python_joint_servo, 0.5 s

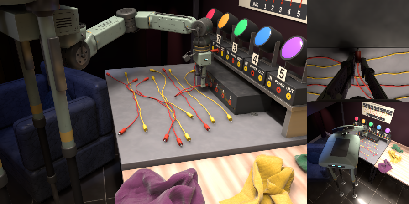R joints -21 102 90 97 -98 -86 -46, 708 -254 45, 7 -4 -100, -49 -87 0, 12. Torso joints 619. Base. Camera -224 -979 516, 60 67 -44, 75 -66 0
arm.servo_j([-0.370, 1.772, 1.566, 1.689, -1.714, -1.500, -0.807])
arm.gripper.move(0.012)
torso.move(0.619)
base.move(0.000, 0.000, 0.000)

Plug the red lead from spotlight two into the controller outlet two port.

arm.servo_j([-0.344, 1.767, 1.570, 1.638, -1.710, -1.498, -0.783])
arm.gripper.move(0.000)
torso.move(0.618)
